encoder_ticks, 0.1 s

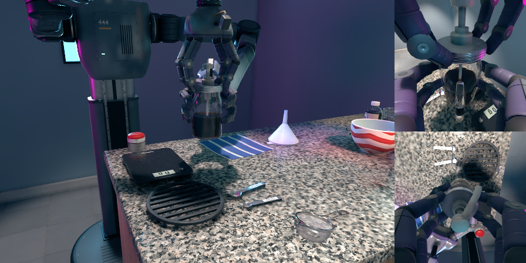R joints 97 2 -87 50 -87 97 -42, 670 125 264, 0 0 -100, 1 -100 0, 57, tips 23 -38 175, 22 38 175, -22 35 175, -22 -35 175. L joints 85 74 -117 120 -46 -22 -145, 671 125 196, 83 -49 -26, -50 -86 0, 68, tips 22 43 176, 22 -44 176, -22 -44 175, -22 44 175. Torso joints 735. Camera 1281 -185 352, -87 40 -29, 42 91 0
3151,2071,1054,2621,1063,3150,1574,57,23,-38,175,22,38,175,-22,35,175,-22,-35,175,3019,2887,713,3409,1529,1796,393,68,22,43,176,22,-44,176,-22,-44,175,-22,44,175,735

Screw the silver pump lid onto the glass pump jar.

3150,2077,1054,2634,1065,3143,1773,42,21,-9,165,25,-4,159,-19,-3,161,-19,2,161,3021,2888,713,3411,1534,1796,389,53,22,11,167,22,2,161,-22,2,161,-22,0,161,735
